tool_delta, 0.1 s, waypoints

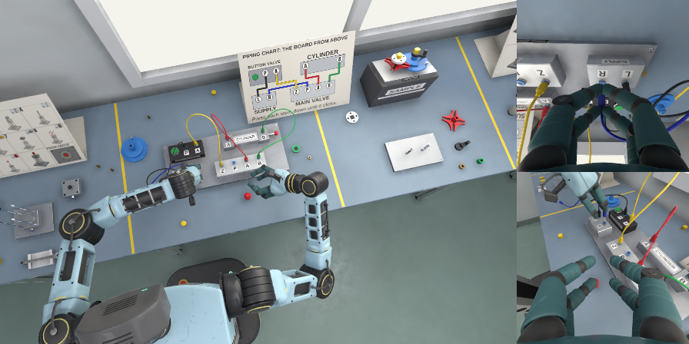R -2 1142 294, -79 59 19, 24 1 97, 18, tips 19 -17 131, 19 17 131, -19 17 131, -19 -17 131. L -238 1193 338, -10 90 42, -97 0 -23, 0, tips 19 5 130, 19 -6 131, -19 -10 132, -19 7 131. Base. Camera 1302, 0 96 28, 100 0 0

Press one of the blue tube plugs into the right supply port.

R500500500500500500499t500500500i500500500m500501500r500499500 L508500515500500500501t500493497i500511495m500514494r500488495 B500501500
